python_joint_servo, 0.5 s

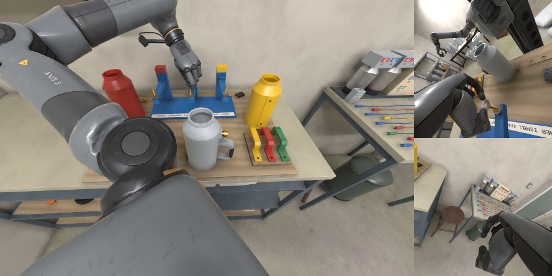R joints 47 68 -4 101 80 -96 6, 588 -345 281, 0 -1 -100, 91 42 0, 7, tips 17 30 107, 25 63 109, 6 44 75, -13 40 66. L joints 91 133 -85 106 147 -92 -98, 344 494 201, 20 0 -98, 0 100 0, 9, tips 17 -28 108, 25 -62 109, 6 -45 65, -13 -42 58. Torso joints 547. Base. Head 53 50. Camera 97 62 478, 38 52 -76, 80 -60 0
right.servo_j([0.825, 1.184, -0.071, 1.759, 1.400, -1.672, 0.107])
right.gripper.move(0.007)
right.move_thumb(0.017, 0.030, 0.107)
right.move_index(0.025, 0.063, 0.109)
right.move_middle(0.006, 0.044, 0.075)
right.move_ring(-0.013, 0.040, 0.066)
left.servo_j([1.581, 2.313, -1.475, 1.842, 2.562, -1.610, -1.711])
left.gripper.move(0.009)
left.move_thumb(0.017, -0.028, 0.108)
left.move_index(0.025, -0.062, 0.109)
left.move_middle(0.006, -0.045, 0.065)
left.move_ring(-0.013, -0.042, 0.058)
torso.move(0.547)
base.move(0.000, 0.000, 0.000)
head.move(0.931, 0.870)

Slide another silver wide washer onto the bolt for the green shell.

right.move_thumb(0.018, 0.029, 0.108)
right.move_index(0.026, 0.064, 0.109)
right.move_middle(0.006, 0.044, 0.074)
left.servo_j([1.577, 2.312, -1.481, 1.845, 2.558, -1.600, -1.713])
left.gripper.move(0.000)
left.move_thumb(0.018, -0.030, 0.107)
left.move_index(0.025, -0.057, 0.107)
left.move_middle(0.006, -0.044, 0.068)
left.move_ring(-0.013, -0.042, 0.060)
